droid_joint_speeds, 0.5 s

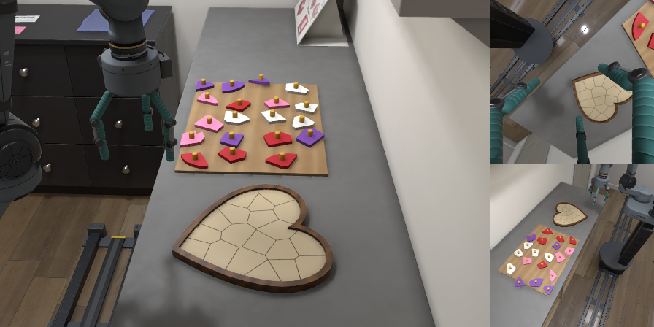R joints -10 -39 3 124 -17 62 32, 386 220 1036, 0 0 -100, 0 100 0, 128. Torso joints 781. Base. Camera 638 -684 1622, -5 83 -56, 100 5 0

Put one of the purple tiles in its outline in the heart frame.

[0.01, 0.00, 0.00, -0.02, -0.01, 0.02, -0.01, 0.00, -0.035, 0.000, 0.000, 0.000]
